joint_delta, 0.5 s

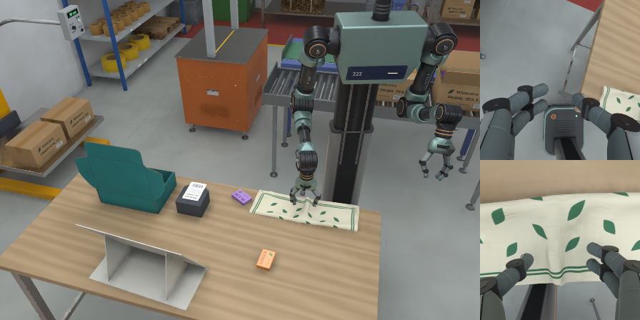R joints -16 6 97 6 -81 105, 322 -269 53, 0 0 -100, -25 -97 0, 69, tips 0 -44 146, 12 43 147, -12 43 147. L joints -10 -6 132 3 -100 89, 420 191 290, 38 -13 -91, -3 -99 14, 31, tips 0 25 145, 12 -23 147, -12 -23 147. Torso joints 930. Base. Camera 1593 -466 1297, -78 -5 -62, -3 100 -4

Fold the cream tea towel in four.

R516493425494560492501t500500500i500501500m500500500 Lt500500500i500500500m500499499 B500500500
